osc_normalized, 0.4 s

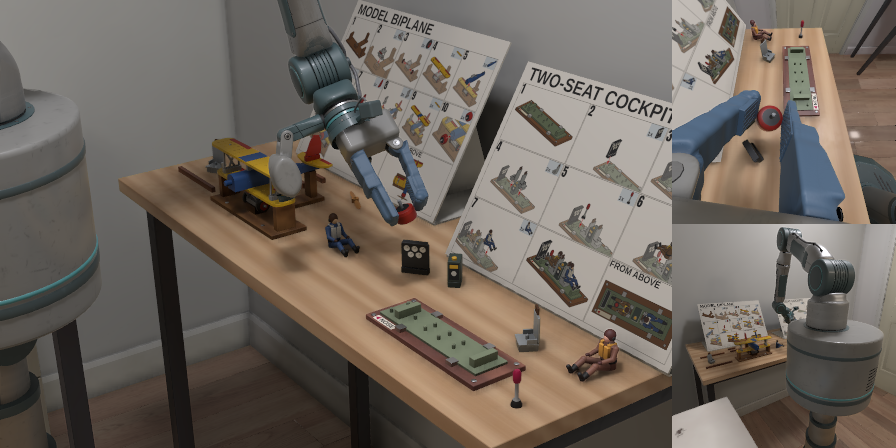R 419 -419 123, -22 -73 -65, -86 46 -23, 30. Base. Camera -704 -1334 726, 68 62 -39, 66 -75 -4

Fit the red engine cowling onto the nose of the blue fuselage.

[-0.015, 0.592, 0.060, -0.203, -0.547, -0.175, 0.46, 0.000, 0.000, 0.000]
